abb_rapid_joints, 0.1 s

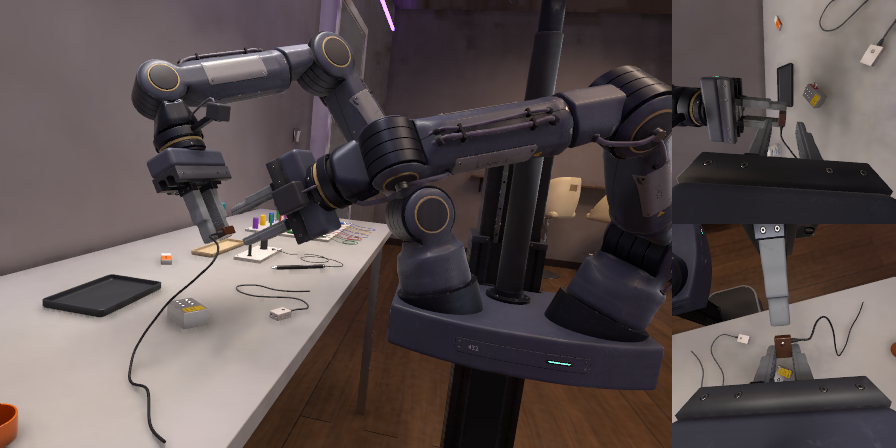R joints 62 20 23 77 3 88 -121, 374 -473 152, 9 50 -86, 98 -18 0, 21. L joints -41 68 21 58 25 34 19, 384 -421 173, -15 -85 -50, 9 49 -87, 34. Torso joints 473. Camera 942 -173 281, -96 -21 -16, -23 97 9
T_ROB_R: MoveAbsJ [62.4,19.6,23.4,76.7,3.3,87.6,-121.1], vmax, fine, tool0;
T_ROB_R: g_MoveTo 21.4;
T_ROB_L: MoveAbsJ [-41.4,68.3,21.3,58.0,25.0,34.5,19.0], vmax, fine, tool0;
T_ROB_L: g_MoveTo 33.5;
Set_torso [473.3];

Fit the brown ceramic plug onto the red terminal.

T_ROB_R: MoveAbsJ [62.4,19.6,23.4,76.7,3.3,87.6,-121.0], vmax, fine, tool0;
T_ROB_R: g_MoveTo 0.0;
T_ROB_L: MoveAbsJ [-42.4,69.2,20.7,56.7,24.7,34.5,19.5], vmax, fine, tool0;
